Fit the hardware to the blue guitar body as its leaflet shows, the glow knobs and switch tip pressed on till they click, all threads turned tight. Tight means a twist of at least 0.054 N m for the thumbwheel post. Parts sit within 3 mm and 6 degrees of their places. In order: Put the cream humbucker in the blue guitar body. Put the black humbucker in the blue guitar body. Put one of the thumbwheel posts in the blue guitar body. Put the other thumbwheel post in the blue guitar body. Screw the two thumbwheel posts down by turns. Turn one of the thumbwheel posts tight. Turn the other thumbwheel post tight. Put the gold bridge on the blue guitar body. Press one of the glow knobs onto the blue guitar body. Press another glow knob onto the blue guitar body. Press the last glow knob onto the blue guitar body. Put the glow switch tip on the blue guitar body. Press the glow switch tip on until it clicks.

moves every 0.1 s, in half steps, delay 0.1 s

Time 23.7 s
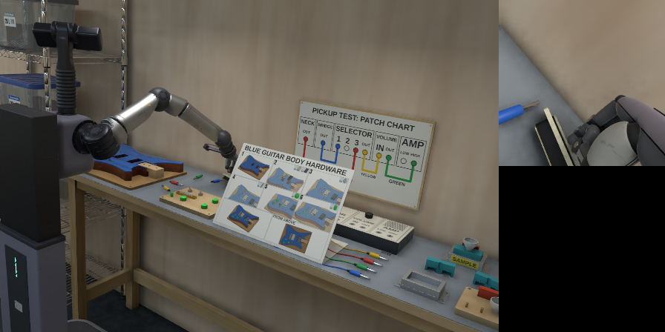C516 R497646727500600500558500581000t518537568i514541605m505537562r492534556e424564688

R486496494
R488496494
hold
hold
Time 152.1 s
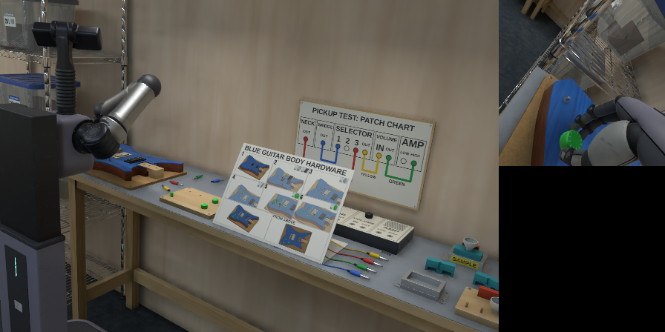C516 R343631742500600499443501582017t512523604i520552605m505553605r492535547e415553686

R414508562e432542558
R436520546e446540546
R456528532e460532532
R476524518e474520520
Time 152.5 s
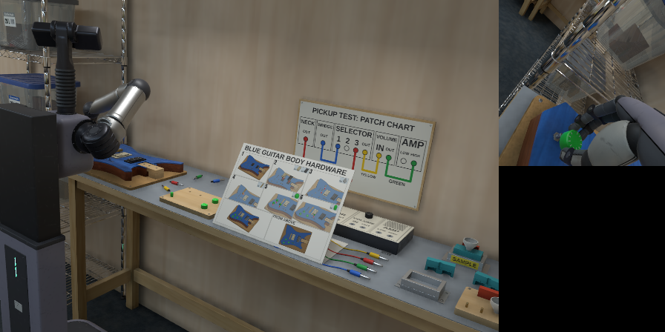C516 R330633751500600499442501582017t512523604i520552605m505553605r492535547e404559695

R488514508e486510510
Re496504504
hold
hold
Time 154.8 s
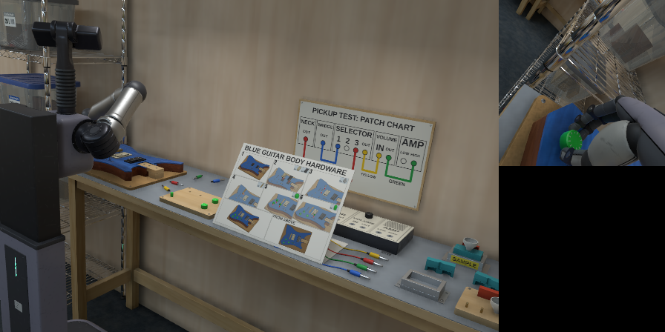C516 R328640752500600502443498582017t512523604i520552605m505553605r492535547e399562698

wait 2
Rt502521493i498489496m499490496
R500504498t504531486i497484493m499485493
R500510500t504532485i497483493m499484493
R500514500t504533485i497483493
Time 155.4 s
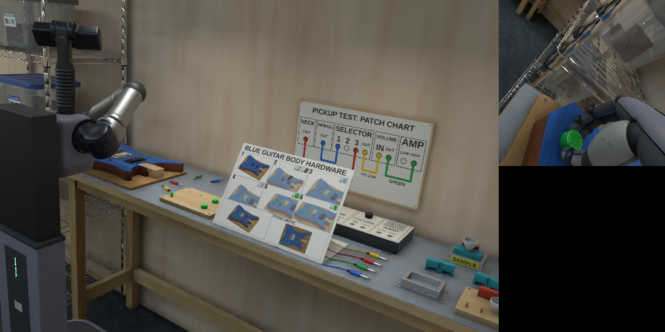C516 R328640752500600502443498582016t512524604i520552605m506553605r492536547e399562698

R500520500
R498524498
hold
R500520498
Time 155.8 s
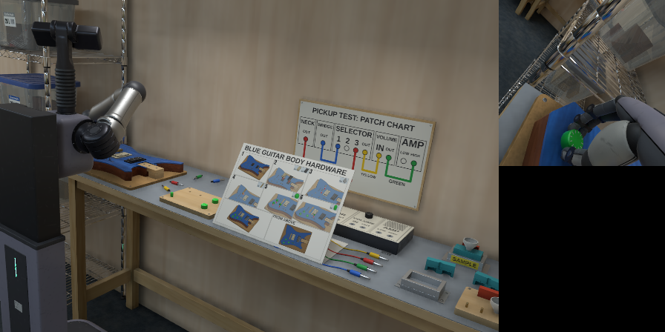C516 R328641752500600503443497582015t512524604i522551605m508553605r492536547e399562699

R500508498t505532485m497483492
R500496500
R500494498
hold
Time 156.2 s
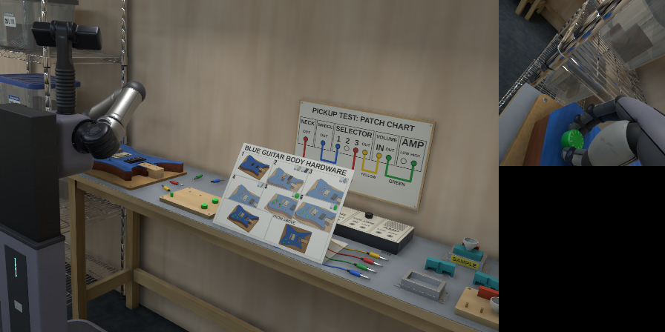C516 R328641752500600503443498582015t512524604i522551605m508553605r492536547e399562698

R500496498
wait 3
R500496498t502518495i498492498m498491497
Rt500501500i500499500m500499500
R500494498t500499500i500501500m500501500
R500490498t500498499i500502499m500502499
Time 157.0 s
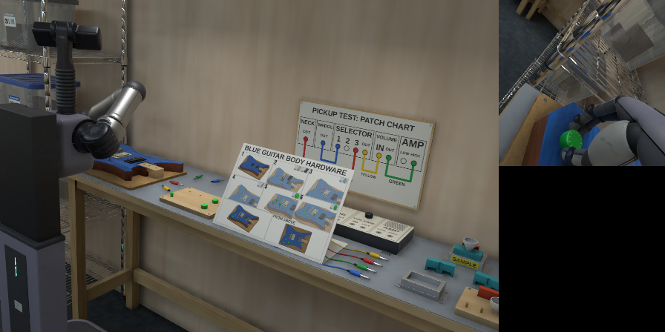C516 R328640752500600502443498582017t512523605i522552606m508554606r492536547e399562698

R504470496t500497499i500503499m501503499
R512450490500502500500t500493500i500508500m500507500r500499502
R544446474500504500500t501492500i499511500m500510499r500498505e548468466
R576456454500508500500t501495500i498508500m497507500r500498506e572462450
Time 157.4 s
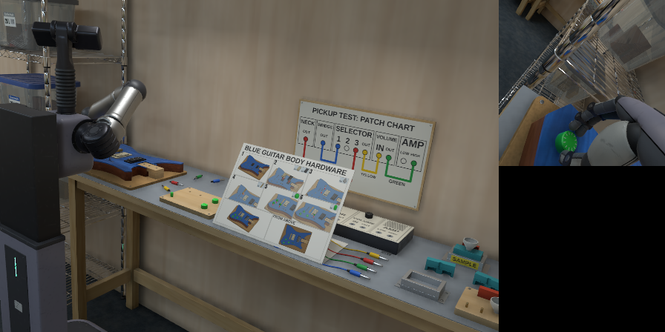C516 R329637752500600502443498582026t512519604i522556605m509558605r492536547e400560697

R604472441500510500500i498504500m497503500r500499505
R620484431498512500500r500499504
R624492427498512500500m499499500
R626496425498512500500e599480409
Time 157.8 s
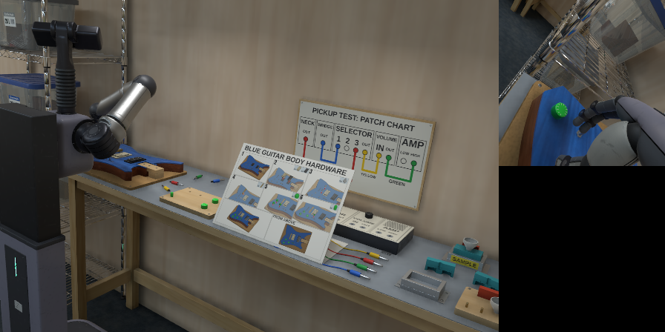C516 R342631744500600503447498585038t512514604i520564605m506565605r492534554e412554688

R628498427498512500500e599490401
R630498433498512500500e597500395
R634498443498514500500e591506389
R638498455498514498500e583516386
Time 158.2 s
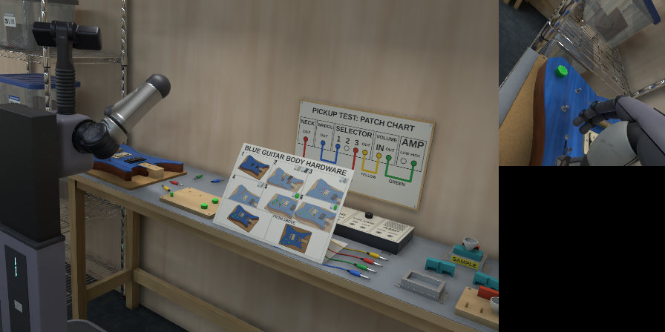C516 R363630733500600502452498588038t513514604i520564605m506564605r492533555e428551673

R640498461498514498500
R640498463498512498500
R640496459498512500500
R638496455498512500500e561562368
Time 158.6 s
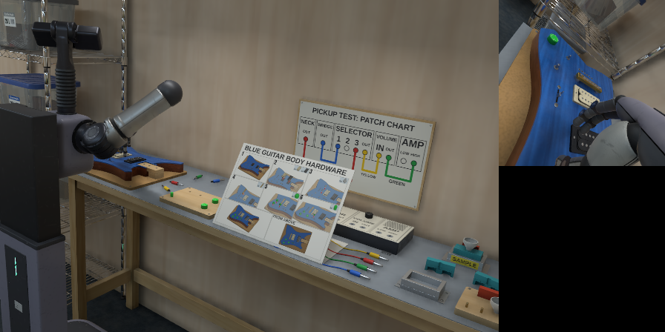C516 R385630727500600502459498591038t513514604i520564605m506564605r492533555e440554655

R636498449498512500500
R632500443498510498500
R628504433498510498500
R620506423498510498500
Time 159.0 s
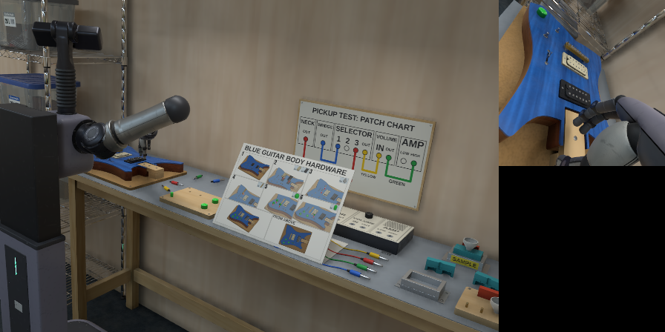C516 R407630719500600501465499594038t513514604i520564605m506564605r492533555e449565634

R615510413498512500500
R611512407498512500500
R605512401498512500500
R599512397498512498500e449688402
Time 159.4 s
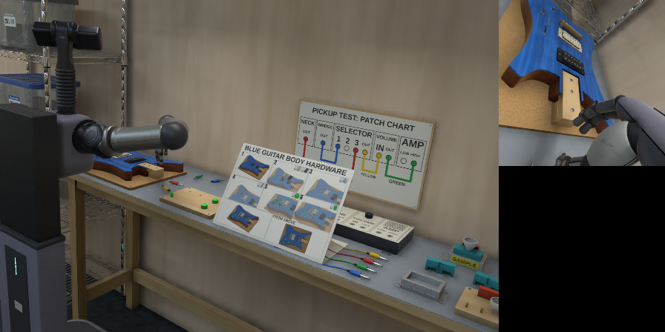C516 R426631706500600501471499596038t513514604i520564605m506564605r492533555e450584612

R599512397498512498500
R603512397498514498500
R613510403496514500500
R621510411496514500500
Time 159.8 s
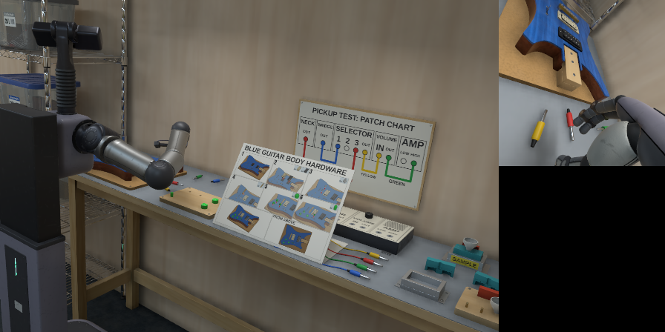C516 R442632690500600502476498597038t513514604i520564605m506564605r492533555e442611598

R626510419496514500500
R628510425496514498500e484520492
R624508427496514498500e494508498
R620506431498514498500e502500502
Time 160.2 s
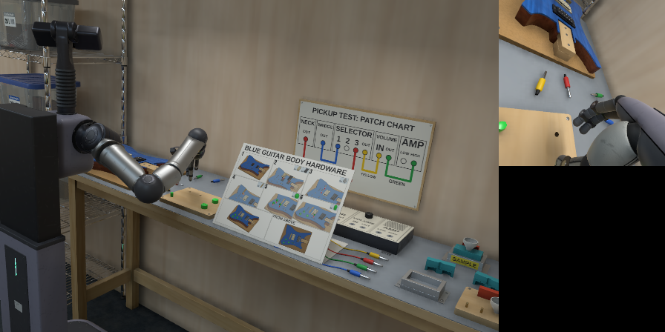C516 R460634677499600501483499599038t513514604i520564605m506564605r492533555e436619594

R608510439498512498500e506494504
R594514447498510498500
R570524462498508498500
R546534474
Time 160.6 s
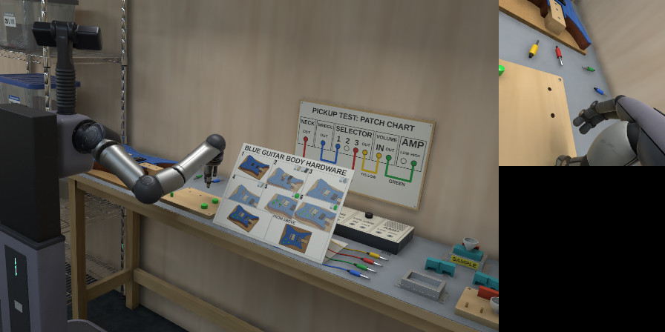C516 R478636667499600501489499599038t513514604i520564605m506564605r492533555e436619594

R524528486
R510518494
hold
hold
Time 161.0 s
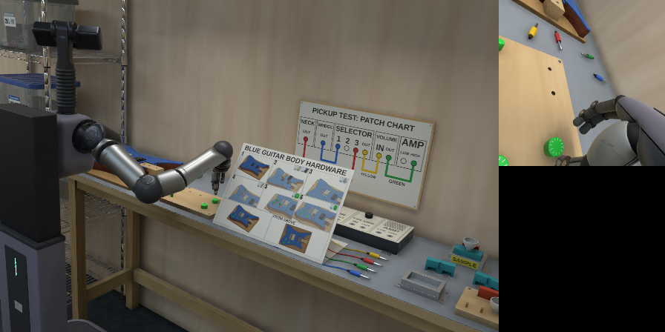C516 R484641664500600500491500600038t513514604i520564605m506564605r492533555e436619594

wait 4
R498498504
hold
hold
R498498502
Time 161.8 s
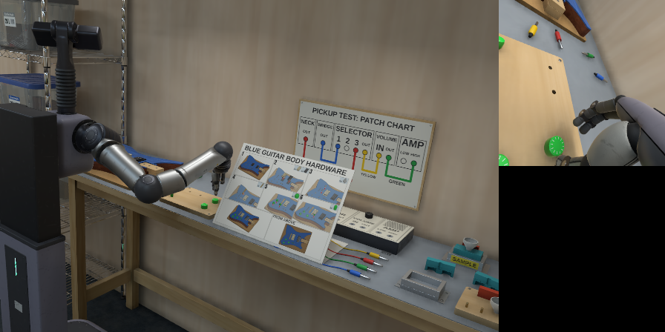C516 R484641664500600500492500600038t513514604i520564605m506564605r492533555e436619594

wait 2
R498518502
R500538504
R500552504
R500548504
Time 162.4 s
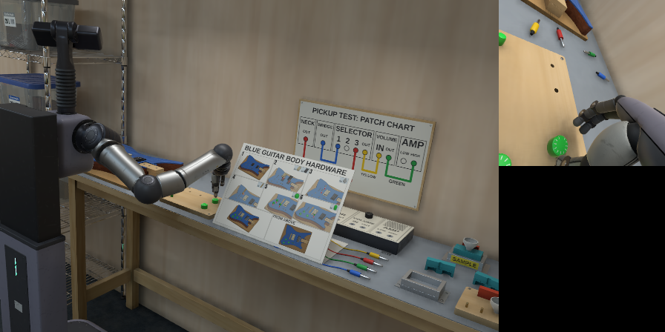C516 R484644664500600500492500600038t513514604i520564605m506564605r492533555e436620594

R498534502
hold
R498506502
hold
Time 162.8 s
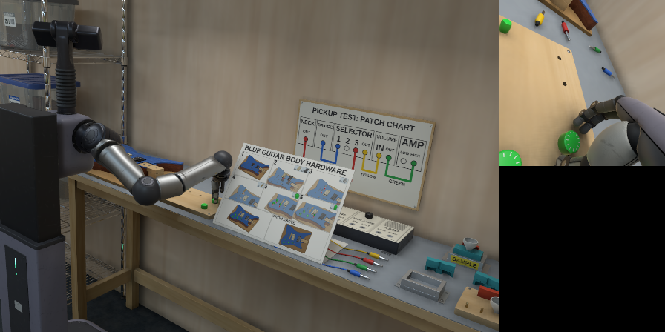C516 R484649664500600500492500600038t513514604i520564605m506564605r492533555e435621594

hold
hold
R500500502t500504500i500496500m500495500e500508504
R500502502
Rt500504500i500495500m500495500
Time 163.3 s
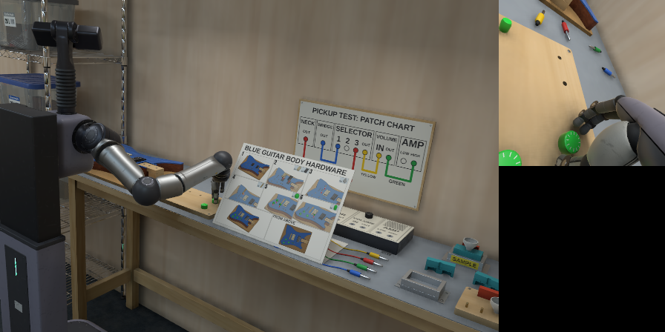C516 R484650664500600500492500600034t513516604i520562605m506562605r492533555e435621594

Rt500504500i500496500m500495500
Ri500496500m500495500
R498500502t500503500i500496500m500495500
Rt500503500i500496500m500495500
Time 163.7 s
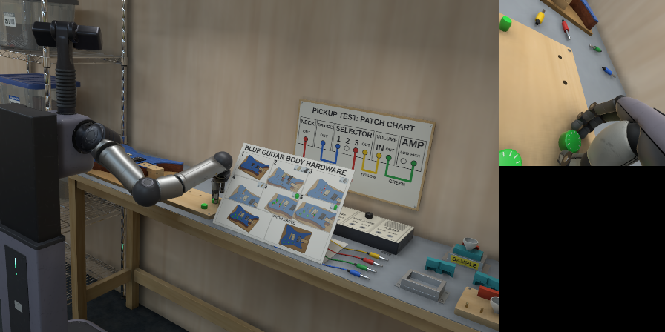C516 R484650664500600500492500600024t513520604i520557605m506556605r492533555e435622594

Rt500503500i500496500m500495500
Rt500499500i500496500m499500500
Ri500495500
Rt500504500i500499500m500497499
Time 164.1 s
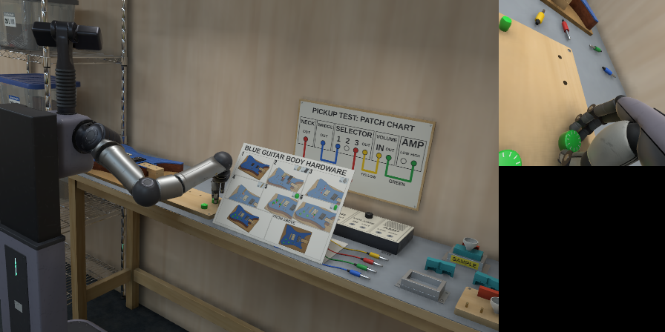C516 R484650665500600500492500600021t513520604i520553605m505553606r492533555e435622594

Rt501512498i499498499m500494498r500501498
R498494500m500494498r500500497
R498484502t501509498i499497499
R494464504t501509497i499495498r500500498
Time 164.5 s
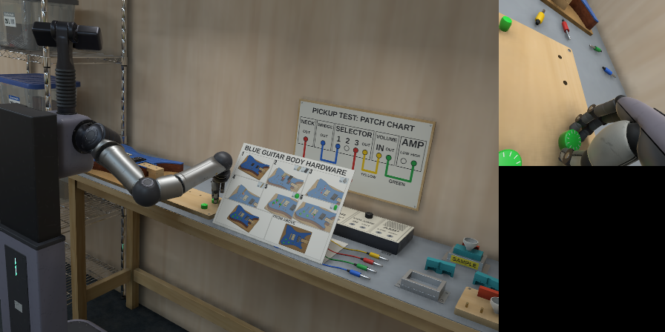C516 R484650664500600500492500600018t513522604i520554605m505552605r492534553e435622594

R484444510t500511497i499494498m500494498r500500498
R456440530r500500498
R424448552r500500498e500498498
R396460569t500512497r500500498e498502500
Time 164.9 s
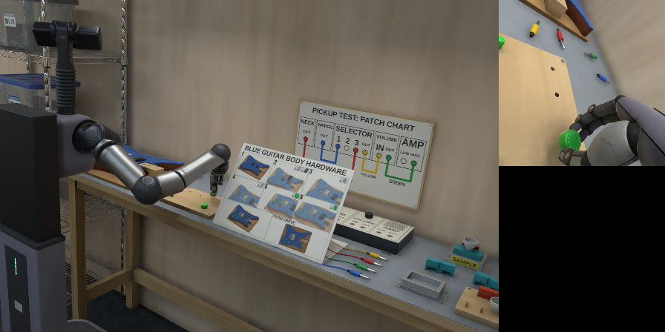C516 R481642667500600500492500600018t513522604i520553605m505551605r492534551e436620594

R382470579t500513496i499494498m499493497r500501498e502500502
R376476583t501515496i499493498r500501498e508492504
R374480585t501516496m499492497e518478508
R373480587r500501499e530460518
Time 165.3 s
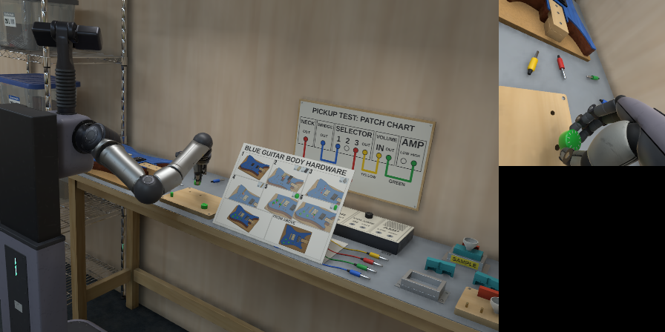C516 R463638679501600500492501600017t513523604i520553605m505551605r492535548e436620594

R377480593i499492498r500501499e544438526
R385480599e558394542
R391482607e566356562
R395482611
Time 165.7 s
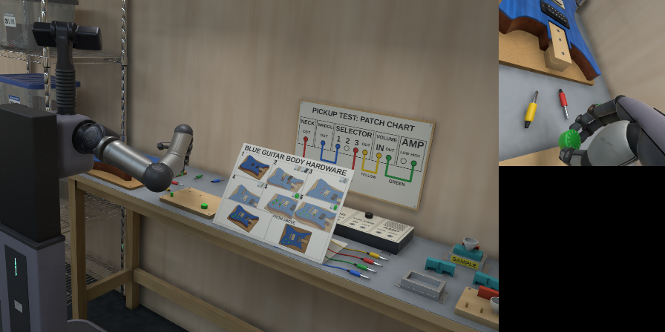C516 R445634693501600499492501600017t513523604i520553605m504551605r492536547e442611598

R393484613
R389484609
R383486603
R375488593
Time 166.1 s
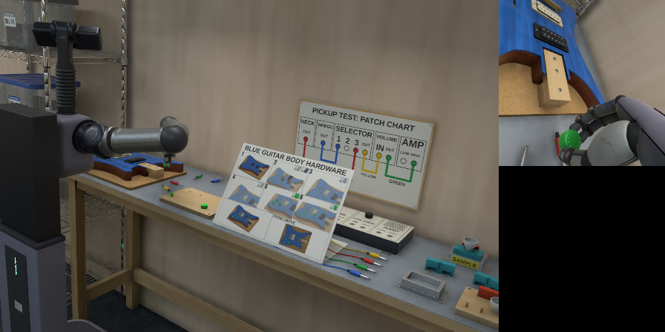C516 R429632710501600499492501600017t513523604i520553605m504551605r492536547e451583613

R370490585t500515495r500501500
R362494575
R358498565
R354500561e447444644
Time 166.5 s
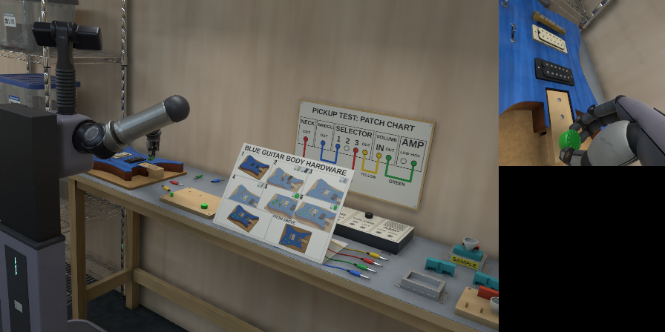C516 R409630723501600499492501600017t513523604i520553605m504551605r492537547e448563637

R354502559
R356502563
R358500567
R362500571
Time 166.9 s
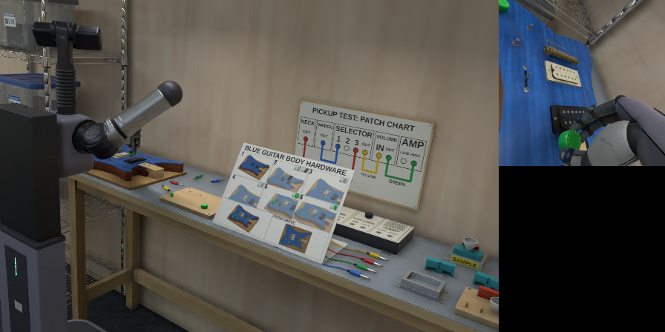C516 R387631733501600500492500600017t513523604i520553605m504551605r492537547e439554659

R364500575e407498619
R368502579e403510611
R370502581e399518601
R374502581e397522589
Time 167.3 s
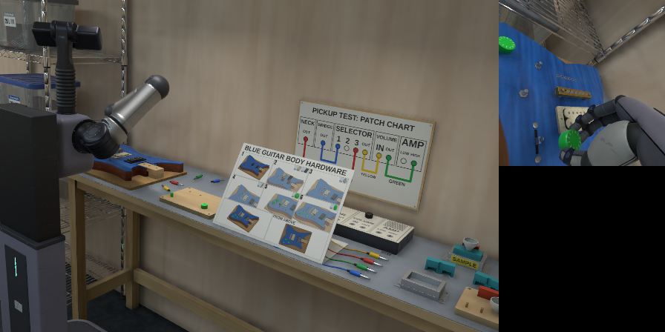C516 R366631745501600500492500600017t513523604i520553605m504551605r492537547e424552679

R380500579t499515496e400528579
R390502571e412538569
R406508561e424544560
R428520548
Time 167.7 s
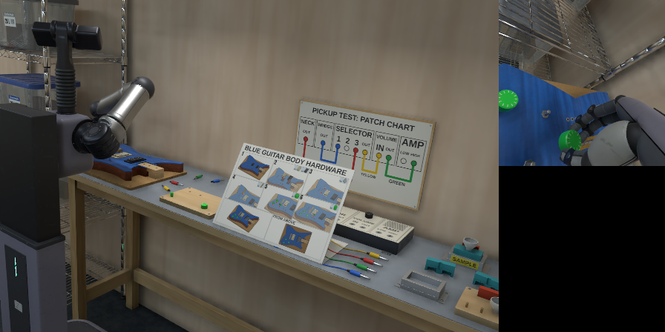C516 R348631757501600500492501600017t512523604i520553605m504551605r492537547e408557692

R452528532
R472526518
hold
hold
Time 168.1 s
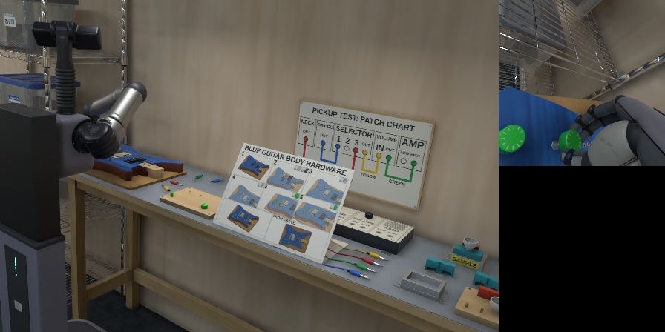C516 R340635762500600500492500600017t512523604i520553605m504551605r492537547e400562698

hold
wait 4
R502498498
hold
R500500498
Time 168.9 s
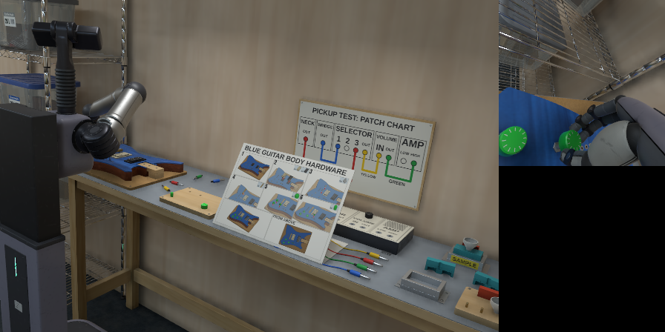C516 R339636762500600500492500600017t512523604i520553605m504551605r492537547e399563699

hold
hold
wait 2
R500500496502500500500t502515495m501492496
R498504496504500498500
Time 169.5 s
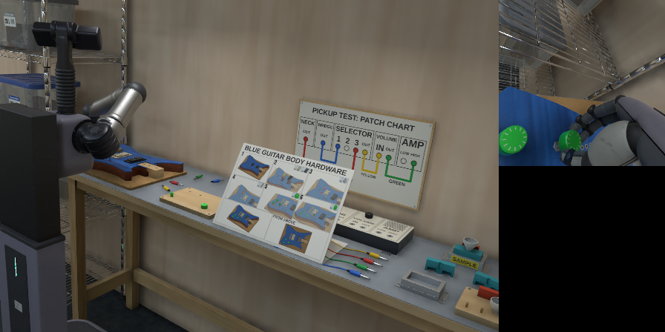C516 R340636762500600500492500600017t512522604i520553605m504551605r492537547e399563699

R498504496
R498506496
R498508498
R500510498
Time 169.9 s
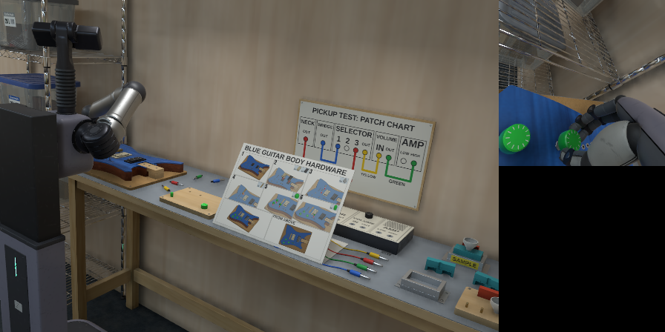C516 R339637762501600502492498600017t513522604i520553605m506551605r492537547e399562699

R500512500
R500514500
R498514500
R498514498
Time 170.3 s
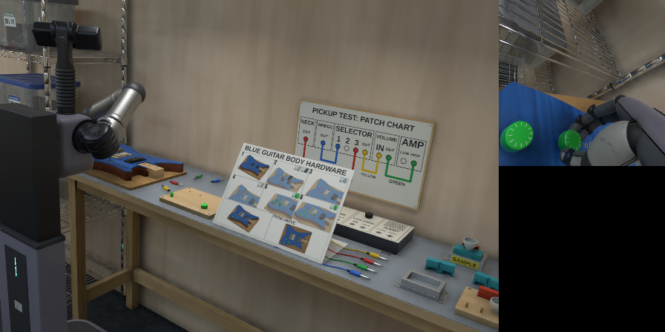C516 R340639762501600502492498600017t513522604i520553605m506551605r492537547e398563699

R498508498502500500500
hold
hold
hold
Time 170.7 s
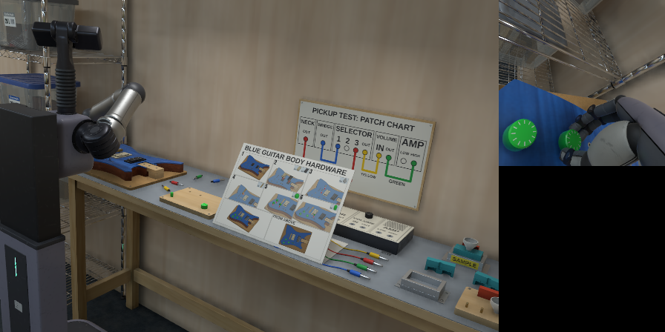C516 R340640762501600503492498600017t513523604i520553605m506551605r492537547e398563699

hold
R498502498t502523492i498488495m499488494
R498504498t503530488i498485494m498485492
R498508498
R498514498t504530487
R500520500
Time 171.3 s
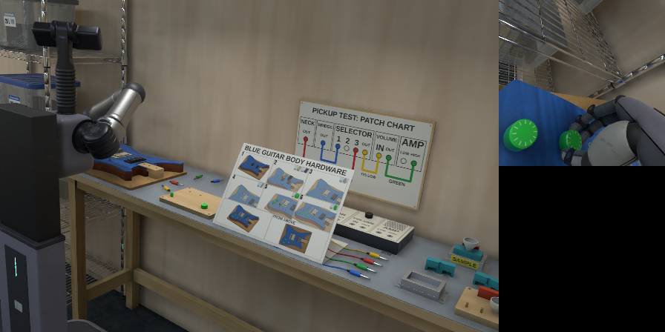C516 R339640762501600503492497600015t512523604i520552605m503550604r492537547e398563699

R500522500
R498522500
R496518500t505527488i496483493m503490495
R496504500
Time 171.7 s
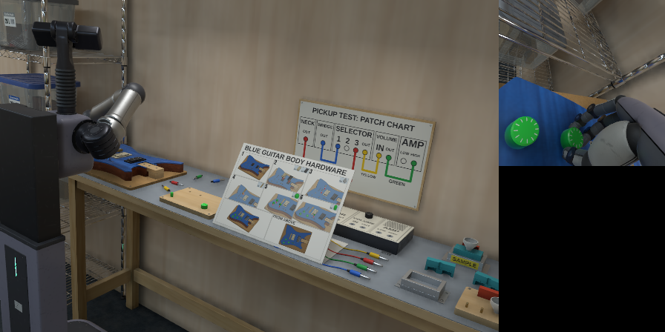C516 R340641761501600503492497600012t511525603i521553605m502547603r492537547e398564700

R494492500
R490488500
hold
R490490498
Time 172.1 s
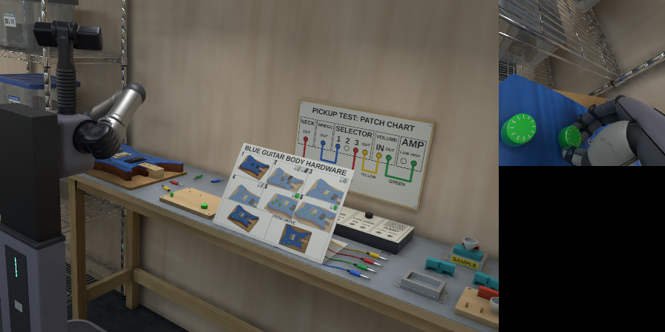C516 R341641762501600502492498600013t513525603i519554605m505547603r492537547e398563699

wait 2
Rt502521493i499485495m499493497
R488488498t501508498i500495499m500498499
Rt500499500i500501500m500501500
R490484498t500498500i499502500m501502500
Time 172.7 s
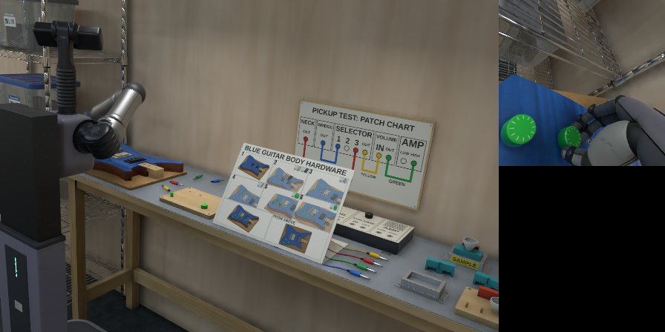C516 R341641762502600502492498600014t512524604i520554605m505547604r492537547e398563699

R496464494t500497500i499503500m501503500e514490492
R506444486500498502500t500497499i499504499m501504499
R538442464500494500500t501491500i500508500m500513499r500498503
R574454438500492500500t500493501i501506500m500513500r500498505
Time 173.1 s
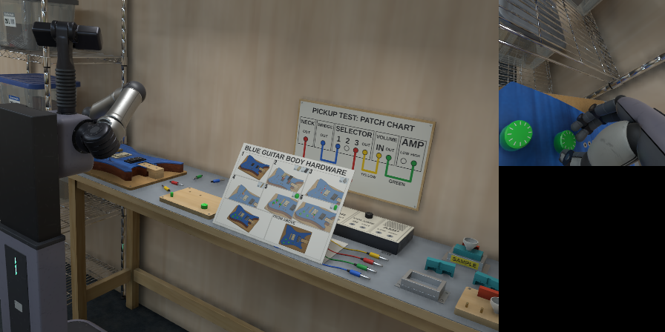C516 R340637761501600502492498600022t512521604i519558605m506552605r492537547e399562698

R600472417500488500500t500496501m499509501r500498506e606460429
R613484405498488500500r500499505e618470417
R617492401498486500500e621480407
R619494401498486500500r500500502e619488395
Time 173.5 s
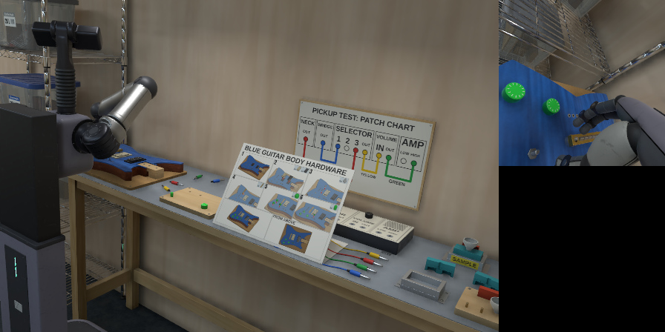C516 R353631751501600503486497599037t512514604i520564605m505564605r492534553e414555689

R623496407498486500500e615496383
R628496415498486500500e609508373
R634496427498486500500e601518363
R638496437498486500500e591530357
